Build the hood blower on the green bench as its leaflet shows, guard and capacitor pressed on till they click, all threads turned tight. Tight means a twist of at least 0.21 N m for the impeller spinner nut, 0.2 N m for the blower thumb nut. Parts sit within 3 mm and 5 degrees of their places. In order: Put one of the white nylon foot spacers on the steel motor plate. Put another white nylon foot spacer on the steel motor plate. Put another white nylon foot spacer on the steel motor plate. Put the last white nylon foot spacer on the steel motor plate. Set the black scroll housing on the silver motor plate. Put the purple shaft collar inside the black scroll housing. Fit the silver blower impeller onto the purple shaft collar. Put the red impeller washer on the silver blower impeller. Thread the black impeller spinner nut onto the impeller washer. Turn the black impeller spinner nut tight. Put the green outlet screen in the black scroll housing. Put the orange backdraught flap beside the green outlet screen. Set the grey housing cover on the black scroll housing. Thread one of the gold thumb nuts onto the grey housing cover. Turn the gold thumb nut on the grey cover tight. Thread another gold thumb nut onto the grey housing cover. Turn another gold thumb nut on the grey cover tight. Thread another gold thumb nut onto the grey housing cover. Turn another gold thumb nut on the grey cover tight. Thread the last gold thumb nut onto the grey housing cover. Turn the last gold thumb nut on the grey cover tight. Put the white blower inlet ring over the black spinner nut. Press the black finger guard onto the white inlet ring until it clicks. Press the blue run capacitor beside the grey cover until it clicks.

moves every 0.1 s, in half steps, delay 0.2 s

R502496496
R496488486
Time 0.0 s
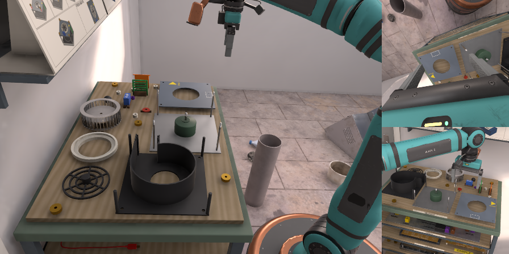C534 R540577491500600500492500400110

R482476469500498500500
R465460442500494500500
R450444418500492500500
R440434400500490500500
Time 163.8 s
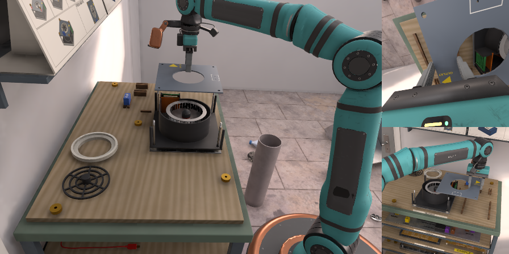C534 R507600497501600501504501400053

R499524381
R498520413
R498516442
R499508469
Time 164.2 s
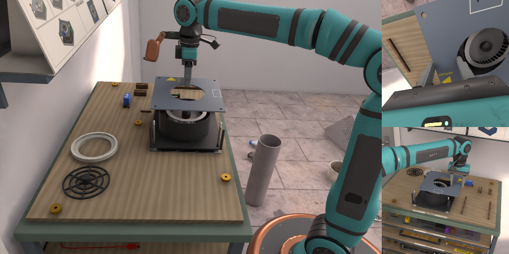C534 R506603473500600501504501400053

R500502486
hold
hold
hold
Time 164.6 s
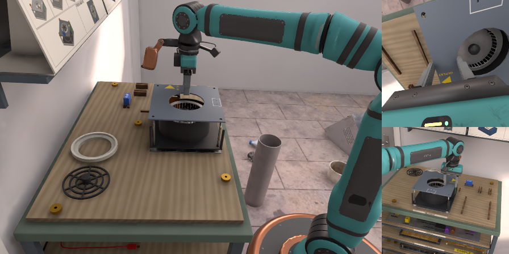C534 R506605465500600500504500400053

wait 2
R503498498
R504502500497500499500
R504506500
R504510500
R503510498
R503510498
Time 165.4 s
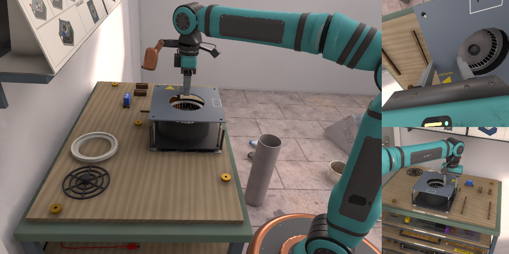C534 R506606465501600500504499400053

R501508497
R501508497
R501508497
R503510498
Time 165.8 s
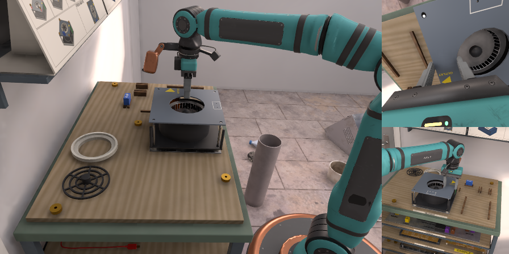C534 R506608466501600499504499400053

R503510498
R503508498
R501506497
hold
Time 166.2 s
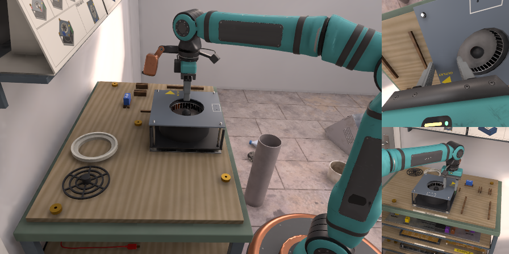C534 R506611466501600499504499400053

hold
hold
hold
hold
hold
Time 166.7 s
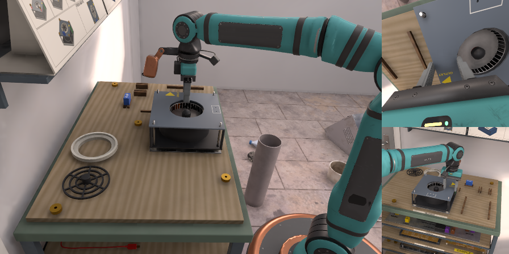C534 R506612465500600499504499400053

hold
hold
R503500498500500500510
hold
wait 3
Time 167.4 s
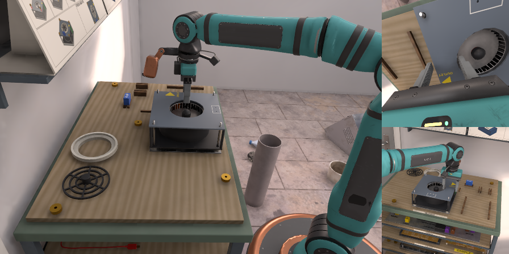C534 R506612465500600500504500400063

hold
R500480496
R494462494499500503478
R470450483499500510500
R442452473499500517500
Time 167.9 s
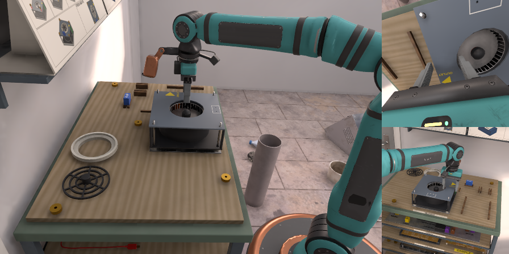C534 R506611465501600499504499400063

R401460461501500531500
R373474454498500542500
R365494454498500544500
R375518457499500539500
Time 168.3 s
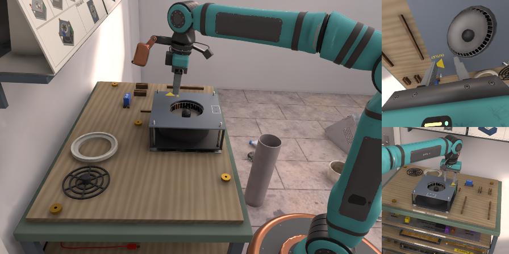C534 R494603461488599499504500400041

R396552465500500522500
R421582470499500503500
R447600477501500476500
R468598483503500457500
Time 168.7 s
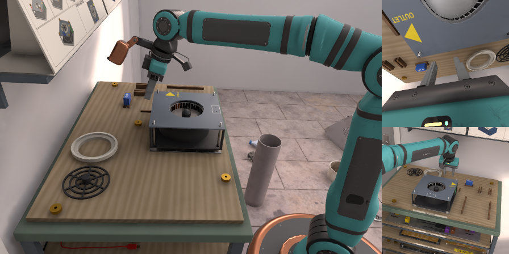C534 R473608454470595498504500400041

R481572489503500453500
R490546492501500461500
R500520496501500476500
hold
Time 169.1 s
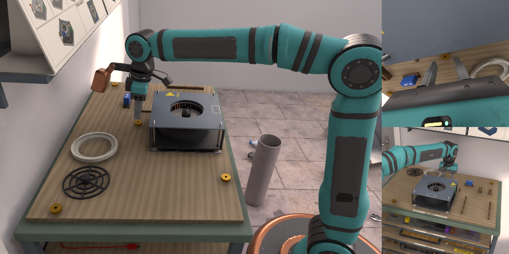C534 R466624451492600500504500400041

hold
hold
hold
hold
hold
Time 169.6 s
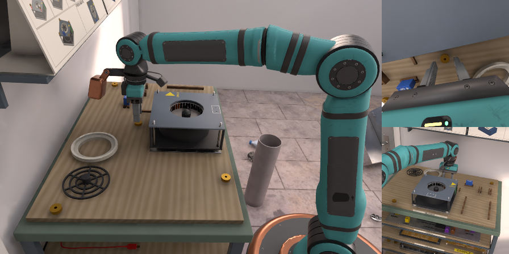C534 R466626451500600500504500400041

R502516499
R503532501
R503540501
R500532500
R502518499
hold
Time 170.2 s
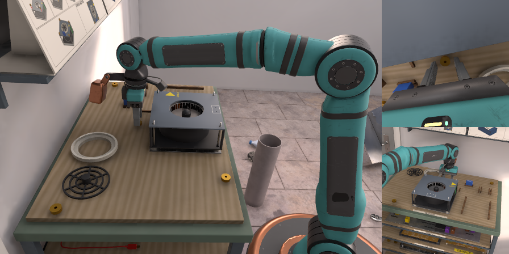C534 R466630451500600500504500400041

hold
hold
R501496497500500500478
hold
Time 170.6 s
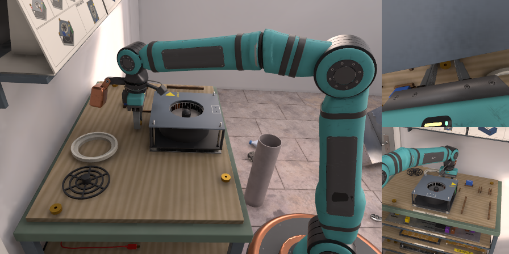C534 R467633451500600500504500400041

hold
R502498499
hold
R502498499501500502492
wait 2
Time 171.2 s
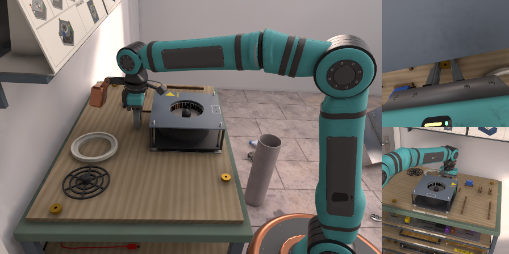C534 R466633451500600500504500400025

hold
R504478495500490500500
R507456488500476500500
R510428475501446502500
R513416461501418502500
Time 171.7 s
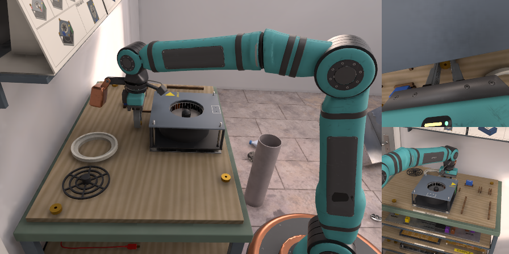C534 R466633451500600500506500400025

R512414452500394500500
R511418447500384500500
R510424446499380498500
R512426445499378498500
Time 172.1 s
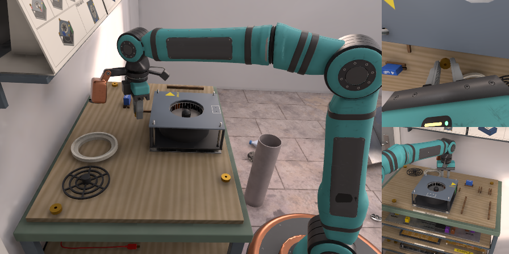C534 R468620446499600500547501412025

R515430445499378498500
R521432444499378498500
R534438442499380498500
R546448442501382497500
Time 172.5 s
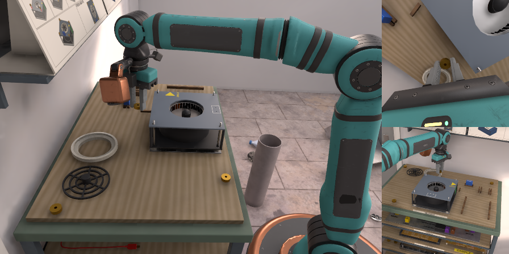C534 R470607436499600500595500468025

R555466441499392498500
R557484444500408500500
R549502454500430500500
R536510467500452500500
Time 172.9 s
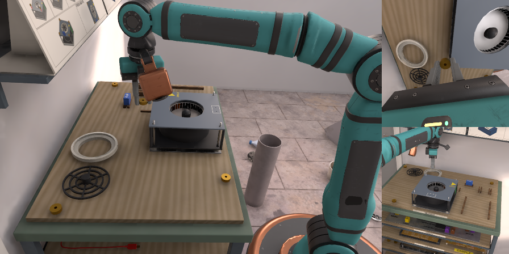C534 R476598426501600500592500538025

R520510483500474500500
R509504492
hold
hold
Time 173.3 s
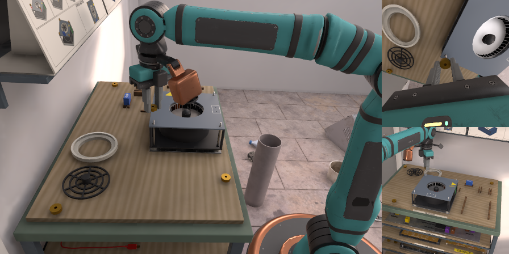C534 R483599420500600500574500568025

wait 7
R503500501
R503504501
R503508501
R503510501
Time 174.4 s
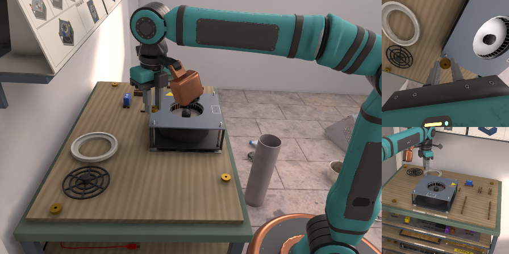C534 R484599419500600500573500568025

R502510499
R502510499
R502512499
R502512499
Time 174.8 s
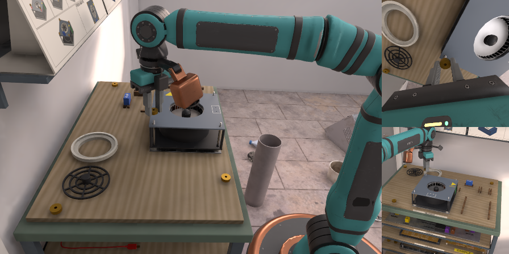C534 R484601420500600500573500568025

R503512501
R502510499
R502510499
R502510499
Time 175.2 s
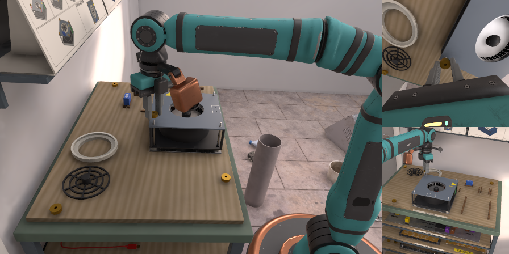C534 R484604420500600500573500568025

R502510499
R504512500
R503512498
R502512499
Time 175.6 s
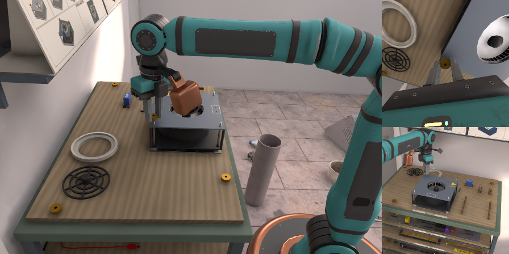C534 R484606420500600500573500568025

R502510499
R502510499
R502506499498500501500
hold
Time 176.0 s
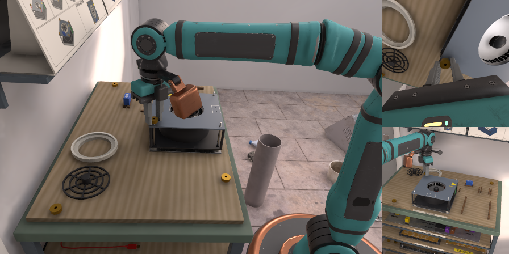C534 R484609419501600500573500568025

hold
hold
R502504499500546500500
R502506499500592500500
R502506499500626500500
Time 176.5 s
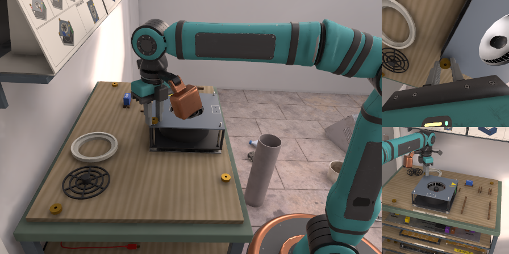C534 R484609419500600500573500568025

R502506499500632500500
R503506501499634498500
R503506501499636498500
R503506501501636497500
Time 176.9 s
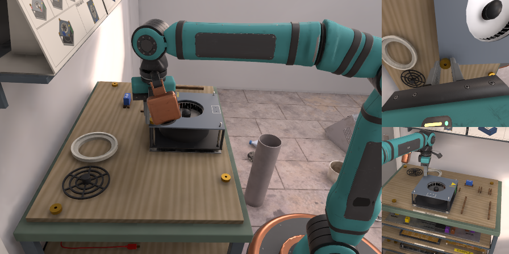C534 R484609419500600500599500512025

R503506501502636499500
R503506501502634499500
R503506501502634499500
R503506501501636497500
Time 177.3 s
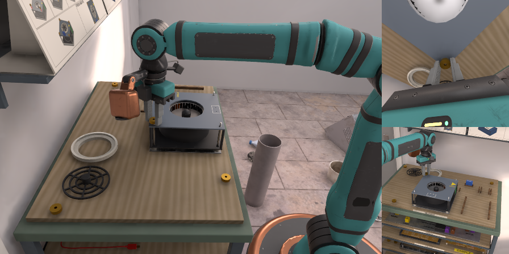C534 R484609419500600499576499435025

R503506501502636499500
R504506500502636499500
R504506500502634499500
R503506498501636497500
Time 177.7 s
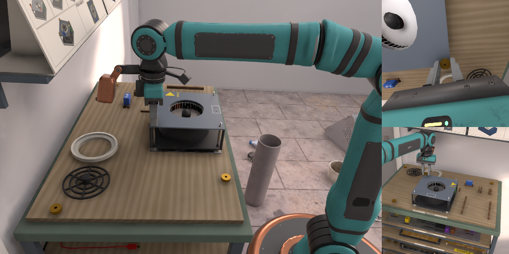C534 R483609419500600499504499400025

R503506498501636497500
R503506498501636497500
R503506498501634497500
R503506498501634497500
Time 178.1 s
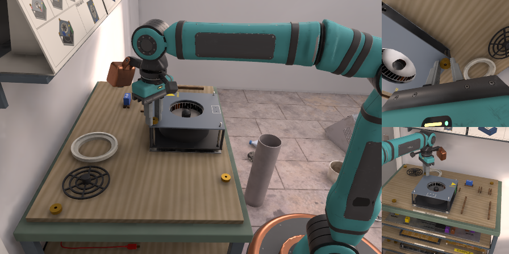C534 R484609420500600499429499429025

R503506498501636497500
R502506499501636497500
R502506499501636497500
R502506499501634497500
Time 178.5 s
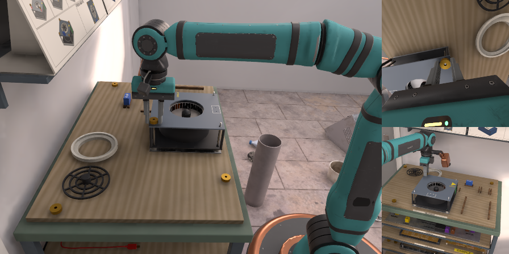C534 R484609420500600499400500503025

R502506499501634497500
R502506499499636498500
R502506499499628498500
R502506499499590498500
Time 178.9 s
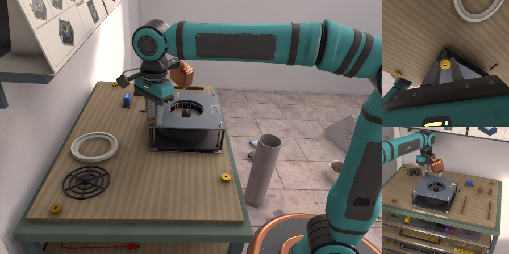C534 R484609420500600500434500576025

R502506499499546498510
hold
hold
hold
